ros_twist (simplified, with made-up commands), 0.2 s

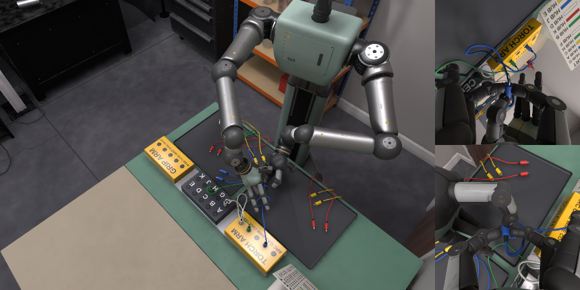R 616 90 134, -23 54 -81, 92 39 0, 11, tips 0 -18 130, 23 102 129, 0 11 132, -23 102 129. L 616 95 125, 87 5 -49, 37 60 71, 6, tips 0 14 127, 23 -87 141, 0 -10 130, -23 -89 140. Base. Camera 1237 267 1271, -50 -32 -81, -52 85 -1

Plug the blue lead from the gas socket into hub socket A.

right_twist: {linear: {x: -0.001, y: -0.002, z: -0.002}, angular: {x: 0.00, y: 0.00, z: 0.00}}
right_gripper: {position: 0.000}
right_thumb: {thumb_x: 0.000, thumb_y: 0.057, thumb_z: -0.031}
right_index: {index_x: 0.000, index_y: -0.022, index_z: 0.016}
right_middle: {middle_x: 0.000, middle_y: -0.072, middle_z: -0.054}
right_ring: {ring_x: 0.000, ring_y: -0.019, ring_z: 0.015}
left_twist: {linear: {x: 0.000, y: 0.000, z: 0.000}, angular: {x: 0.00, y: 0.00, z: 0.00}}
left_gripper: {position: 0.000}
left_thumb: {thumb_x: 0.000, thumb_y: 0.000, thumb_z: 0.000}
left_index: {index_x: 0.000, index_y: 0.000, index_z: 0.000}
left_middle: {middle_x: 0.000, middle_y: 0.000, middle_z: 0.000}
left_ring: {ring_x: 0.000, ring_y: 0.000, ring_z: 0.000}
cmd_vel: {linear: {x: 0.000, y: 0.000}, angular: {z: 0.00}}
